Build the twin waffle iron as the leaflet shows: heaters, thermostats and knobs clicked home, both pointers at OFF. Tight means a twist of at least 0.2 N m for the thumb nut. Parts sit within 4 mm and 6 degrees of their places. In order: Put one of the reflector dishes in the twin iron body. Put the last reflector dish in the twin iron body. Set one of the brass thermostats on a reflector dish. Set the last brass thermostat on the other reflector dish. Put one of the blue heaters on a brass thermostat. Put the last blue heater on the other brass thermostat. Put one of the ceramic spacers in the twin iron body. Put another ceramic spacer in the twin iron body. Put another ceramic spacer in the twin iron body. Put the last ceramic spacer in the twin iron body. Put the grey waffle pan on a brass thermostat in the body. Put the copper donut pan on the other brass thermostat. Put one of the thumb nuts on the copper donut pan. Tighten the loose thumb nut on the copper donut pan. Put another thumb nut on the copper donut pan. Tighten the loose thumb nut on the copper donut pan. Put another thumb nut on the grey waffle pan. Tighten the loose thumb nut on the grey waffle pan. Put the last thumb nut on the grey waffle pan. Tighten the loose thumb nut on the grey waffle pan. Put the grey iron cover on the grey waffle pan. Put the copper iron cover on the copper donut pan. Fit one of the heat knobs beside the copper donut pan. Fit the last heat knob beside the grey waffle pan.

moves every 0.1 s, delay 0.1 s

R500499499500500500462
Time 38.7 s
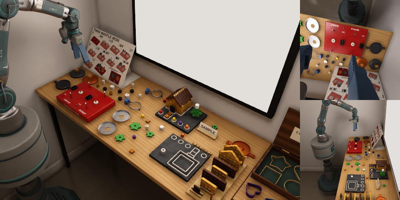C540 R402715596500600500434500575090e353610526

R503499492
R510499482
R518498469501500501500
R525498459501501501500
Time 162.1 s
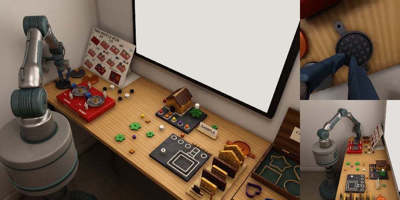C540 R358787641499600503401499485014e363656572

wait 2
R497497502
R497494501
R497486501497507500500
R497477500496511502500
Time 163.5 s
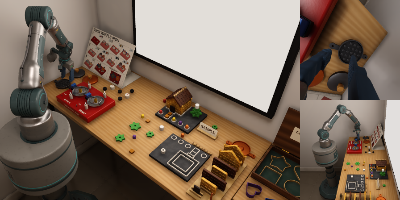C540 R363774632476596514416472547050e376639561

R503503495501505502500
hold
hold
R500499498
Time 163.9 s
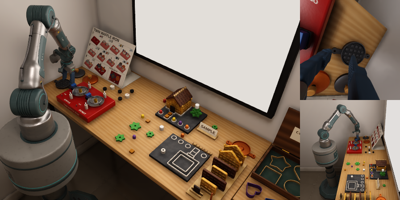C540 R365776630475595517420470552050e377639561

hold
R501501498500500500496
R502506497
R503512496500499499500
R503518495
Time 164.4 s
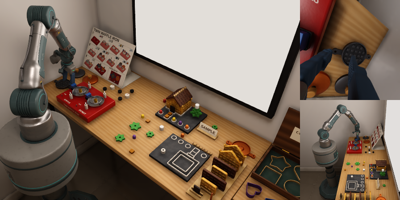C540 R365778630475595516420470552046e377641562

R502519496
R501517497
R501513498
R500509498
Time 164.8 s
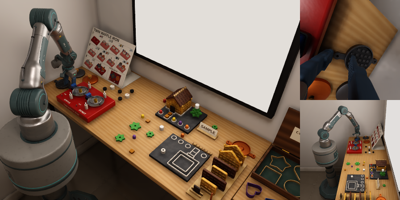C540 R366786629475596516420470552046e378645565

R500505499
R500502499
hold
hold
R500501499500500501476
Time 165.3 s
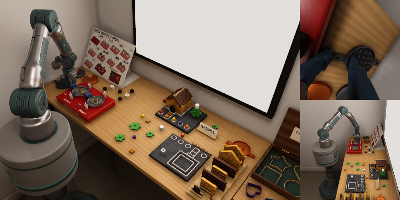C540 R366787629475596516420471552046e378646566

hold
hold
hold
hold
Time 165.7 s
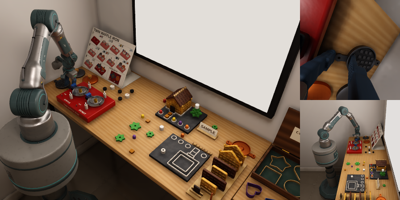C540 R366787629475595516420470552040e378646566

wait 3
R499488499
R499473499500498500500
R502453497501487500500
R507443492501475500500
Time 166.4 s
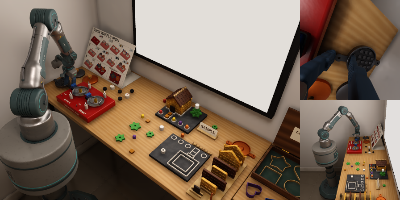C540 R366781629475596515419470550040e378641562

R518442487501464500500
R529450480500457501500
R540464474499452501500
R548478469499451501500
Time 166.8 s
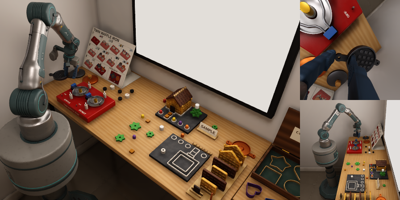C540 R374760623470595502405470503040e384632554

R551490467500452500500
R551496467500456500500
R545500470500464500500
R538504475499473500500
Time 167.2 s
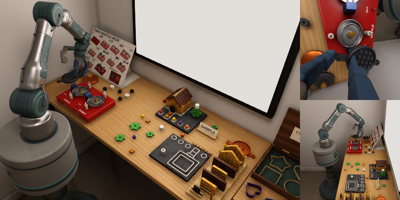C540 R394757611475596484422470445040e391632552

R525508483499483500500
R514509490499490500500
R505506495
R502501498
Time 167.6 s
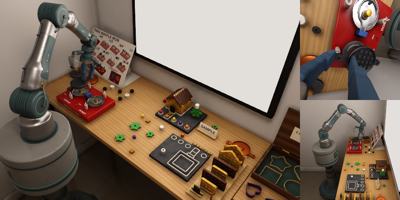C540 R403761605480595478436470430040e394634553

hold
hold
hold
R500500499500499501500
R500502499
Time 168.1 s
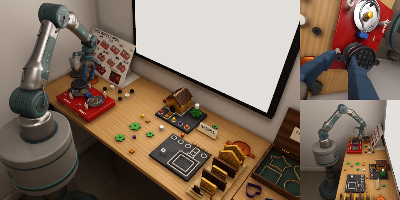C540 R403761605480595478436470429040e395635553

R500502499
R500501499
R499500499
R499500498
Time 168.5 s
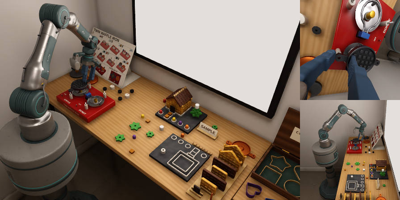C540 R403763605479595478436470429040e395635554

R500500498
R500500498
R500500499
R500500499
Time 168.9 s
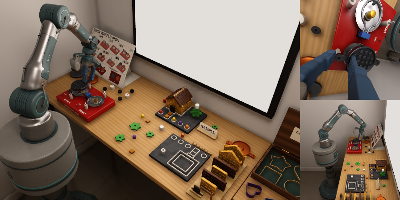C540 R403763605479595478436470429040e395636555

R500500499
hold
R500499498
hold
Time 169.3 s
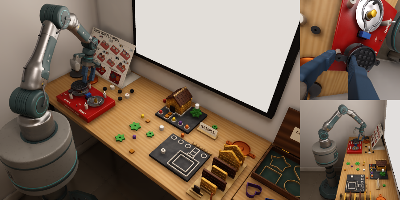C540 R403764605479595478436470429040e395636555

hold
hold
R500499499
R500500499
R500501499
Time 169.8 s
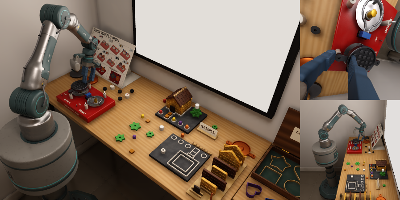C540 R403765605479595478436470429040e395637555

R500500499
hold
hold
R499499498
hold
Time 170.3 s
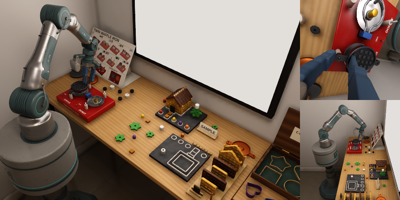C540 R403765605479595478436470429040e395637555

hold
hold
R499499499
R499500498
R500500498
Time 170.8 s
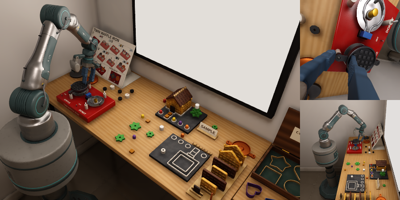C540 R403766605480595478436470429040e395637556

R501499497500501501500
R501499499
R499499501
R498498499
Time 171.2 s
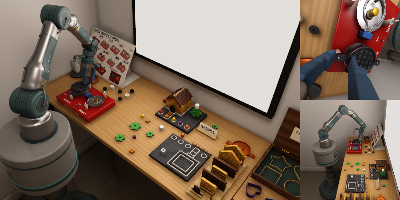C540 R403766605479595478436470429040e396637556

R499498496
R500498497
R501498499
R500499500
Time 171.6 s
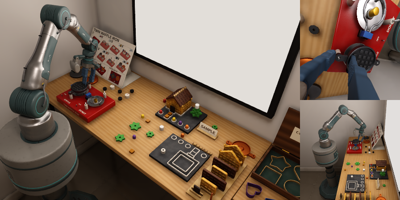C540 R403766605479595478436470429040e395637556

R498499499
R499499497
R501498497500500500500
R501498499
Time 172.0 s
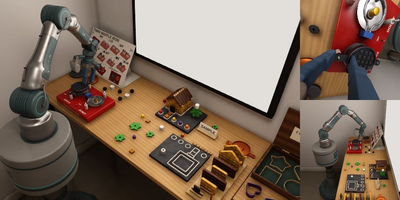C540 R403767605479595478436470429040e395637556

R499498501
R498499499
R499499496
R499499497
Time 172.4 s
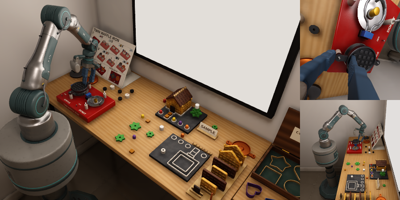C540 R403767605479595478436470429040e395638556

R500499498
R500499499
hold
hold
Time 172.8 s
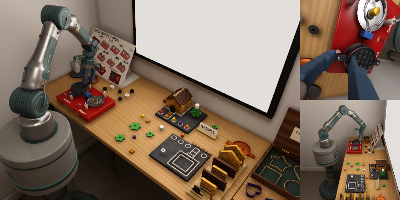C540 R403767605479595478436470429040e395638556

hold
R500500499
R500502499
hold
R500500498500500500510
